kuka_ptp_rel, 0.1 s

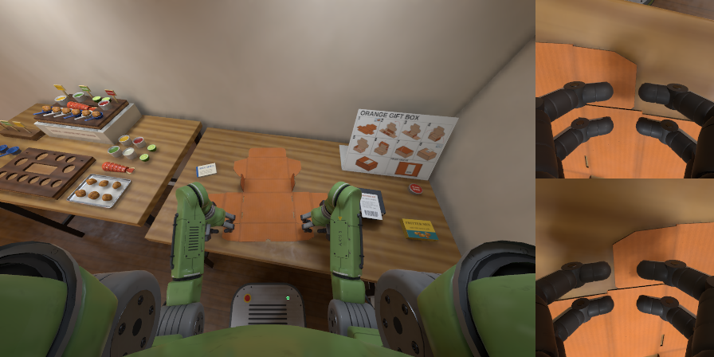R joints 6 -38 56 92 133 144 30, 363 -184 895, 1 16 -99, -1 99 16, 21, tips 18 -19 130, 18 18 131, -18 18 131, -18 -19 131. L joints 5 -46 69 83 139 136 38, 362 181 895, 1 -16 -99, -1 99 -16, 20, tips 18 19 130, 18 -18 130, -18 -18 131, -18 19 131. Torso joints 763. Base. Head 0 54. Camera 101 0 1600, 58 0 -81, 0 -100 0

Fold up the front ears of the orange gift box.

R: PTP_REL {A1 -0.11, A2 -0.22, A3 0.14, A4 0.16, A5 -0.22, A6 0.09, A7 0.03}
R: GRIP(21.1)
L: PTP_REL {A1 0.00, A2 -0.27, A3 0.07, A4 0.27, A5 -0.02, A6 0.04, A7 -0.02}
L: GRIP(21.0)
